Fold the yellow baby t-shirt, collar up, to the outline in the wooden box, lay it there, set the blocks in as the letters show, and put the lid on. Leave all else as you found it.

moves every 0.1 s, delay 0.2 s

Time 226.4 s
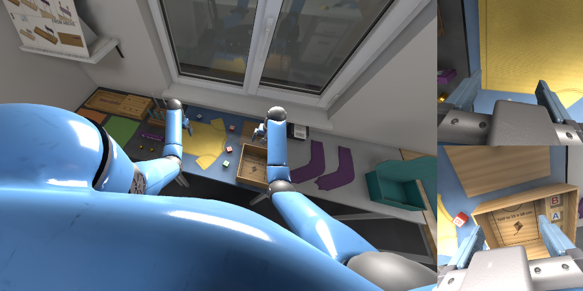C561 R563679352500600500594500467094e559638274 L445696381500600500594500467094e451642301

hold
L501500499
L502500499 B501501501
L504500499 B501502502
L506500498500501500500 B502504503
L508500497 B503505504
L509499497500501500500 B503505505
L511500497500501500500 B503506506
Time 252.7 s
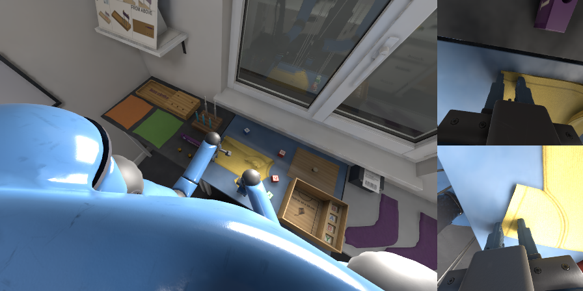C561 R534708293500600500553500585026e560650217 L494708340500600501552499585022e457651269

R500502500
R500502501500500500496 L500503500499500500496
R501503501
R501503502499500500496 L500502501500500500497
R501502502 L501502502
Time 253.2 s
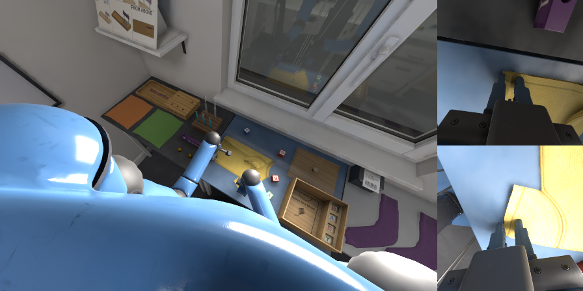C561 R535708293500600501553500585019e560650217 L494708341500600500553499585019e458651269

R502502502500500500496 L501503502499500501496
R502503503 L501503502
R502503502500500500497 L501503502500500500497
R502502502 L501503502
R502502502500500500497 L501503502500500500497
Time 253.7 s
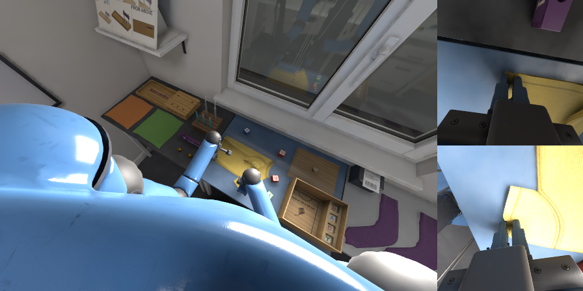C561 R535708294499600500553500585007e559650218 L495708341500600501553500585008e458651270

R502503503
L501503502
R501502502 L501503502
L501503502
R501503502
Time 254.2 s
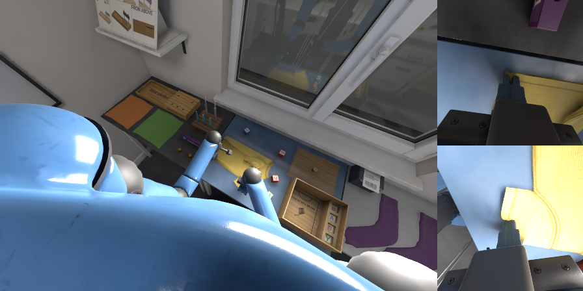C561 R536708295499600500553500585000e559650218 L495708342500600501553499585005e459651271

hold
hold
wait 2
R501497501500500499500
R501491501500500499532
R499489502500500499500
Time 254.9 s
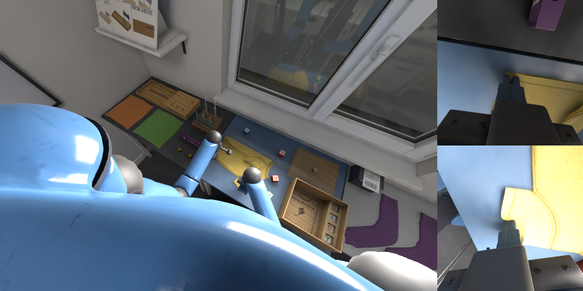C561 R536708295499600500553500585000e559650219 L495708342500600501553499585005e459651271

R498491503
R497494503
R497497503
R498499503
hold
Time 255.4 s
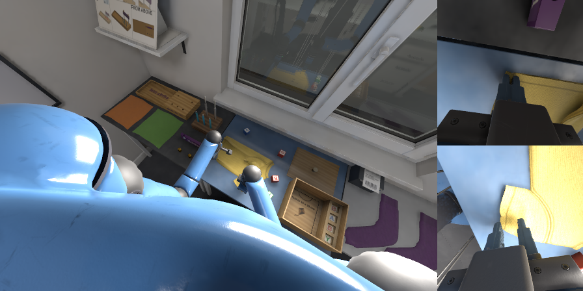C561 R535703296501600500553499585032e559651220 L495708342500600501553499585005e459650271

hold
R500500500
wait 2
R499500502500504500500
R499500503499509500500
R499501504499512500500
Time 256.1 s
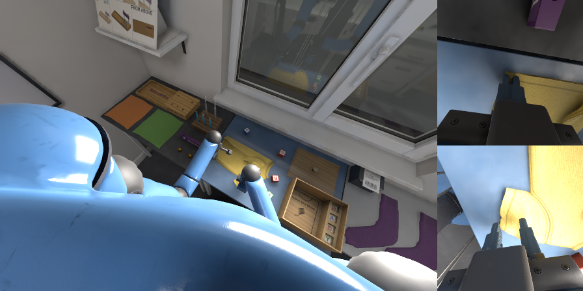C561 R535703296501600500554499584032e558651220 L495708342500600501553499585005e459650271

R498501504500514500500
R498502503500516500500
R498503503500516501497
R499503503500515501500
R500503502500513500500
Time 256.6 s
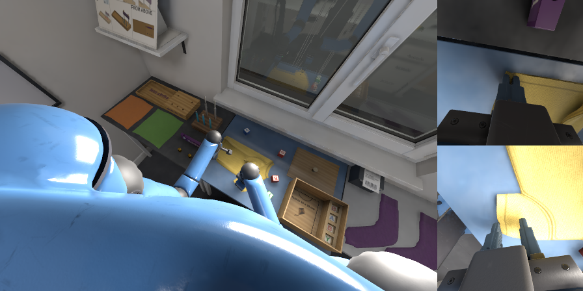C561 R534704298500600499574500568032e558651222 L495708342500600501553499585005e459650271

R500504500500507500500
R500505500500502500500
R500506500
R500505501
hold
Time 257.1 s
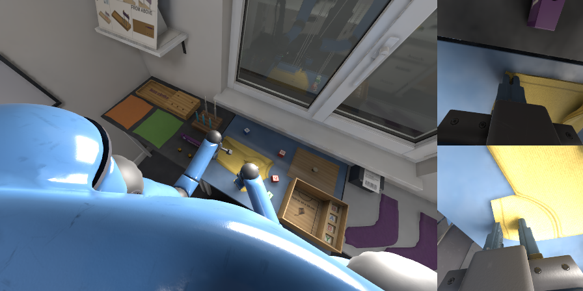C561 R533706298500600500583500556029e558651223 L495708342500600501553499585005e459650271

R500501500
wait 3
R500501501
R500503501
R500503501
R500503500
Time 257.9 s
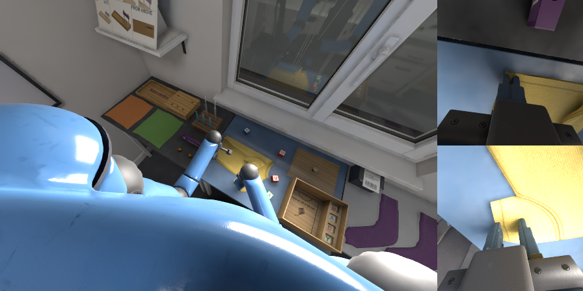C561 R533708298500600500583500556029e558651223 L495708342500600501553499585005e459650271

hold
hold
R500503500
hold
hold
R500503500500500500496
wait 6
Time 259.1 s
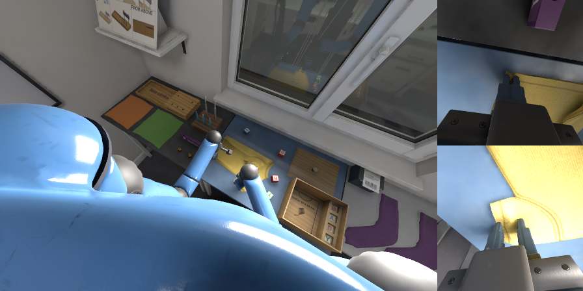C561 R533708299500600500583500556025e558651223 L495708342500600501553499585005e459650271

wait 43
R501504501500500499495
hold
R502503501500500500490
R503503502
R503503502500500500492
hold
R502503501500500499497
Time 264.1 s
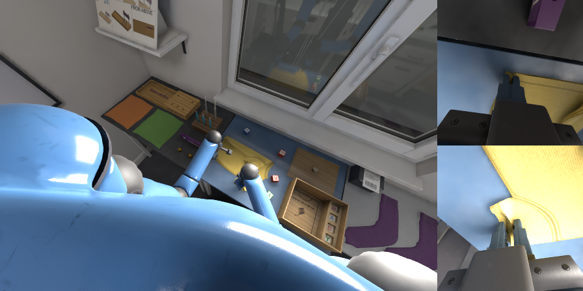C561 R534708299500600500583500556015e558651223 L495708342500600501553499585005e459650271

R503504502
R503504502500500500497
R503503502
hold
R503504501
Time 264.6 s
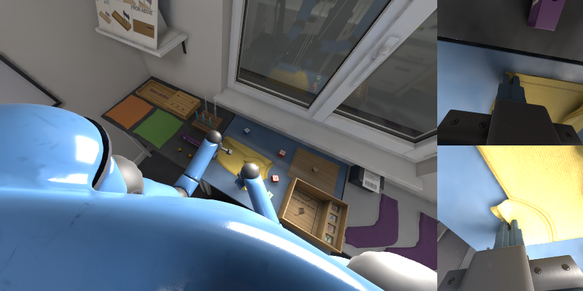C561 R535708300500600500583500556004e558651223 L495708343500600501553499585005e459650271

hold
R502503501
hold
hold
R501504500
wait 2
R501500501 L500502500498500501500
R501496501 L500500500496500502500
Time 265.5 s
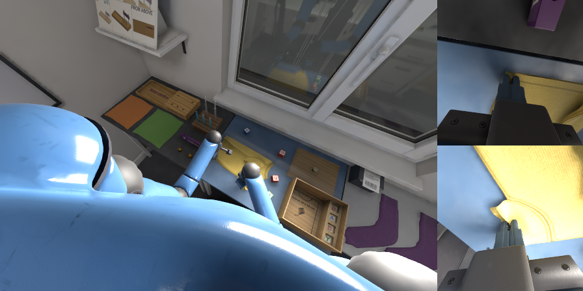C561 R535708300500600500583500556004e558651223 L495708342500600501553499585005e459650271

R502493502 L500499501496500502500
R502490502500499500500 L501497501497500501500
R502489503500498500500 L501496500497500502500
R502489503500498499500 L500495501497500502500
R503489505500497499500 L501495502497500502500
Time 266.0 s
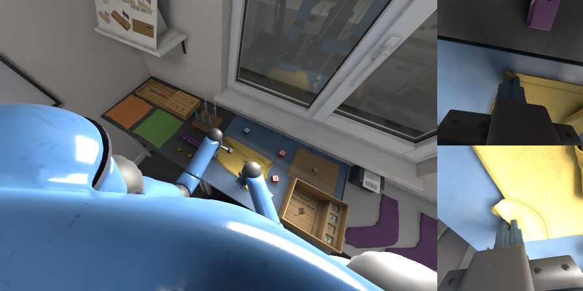C561 R536705300500600500583500556004e557651223 L495707342498600496553505585005e460650273

R504489506500496500500 L502495502497500502500
R505489508500495500500 L502495502496501502500
R506489508500494500500 L502495503496500502500
R507489510500493500500 L502495503496500503500
R507489511500493500500 L502495504496500503500
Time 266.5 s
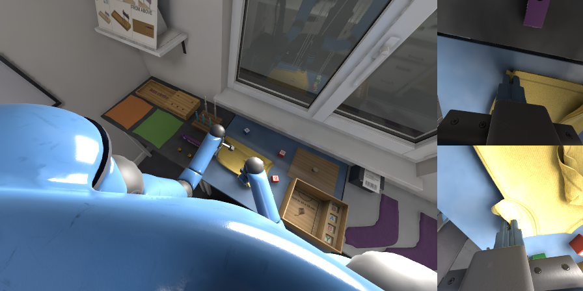C561 R538699303501600500579500562004e556651226 L496704343494599490553512584005e463649278

R508490512500492500500 L502496505496500502500
R509492514500491500500 L503496505496500502500
R510493515500490500500 L503497505496500503500
R511493516500489500500 L504497505496500503500
R511495516500489499500 L504498505496500503500
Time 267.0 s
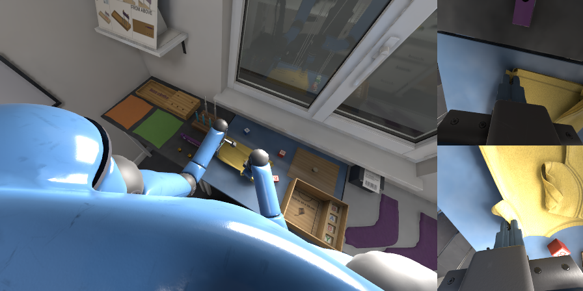C561 R542693310500600500569500573004e555651232 L497702345490598482552521583004e466647285

R511496516500489500500 L504498506496500503500
R512498516498489501500 L503498506495500503500
R512499517497489501500 L503499506495500502500
R511501517497489502500 L504500506496500502500
R511502516496489502500 L504500505496500503500
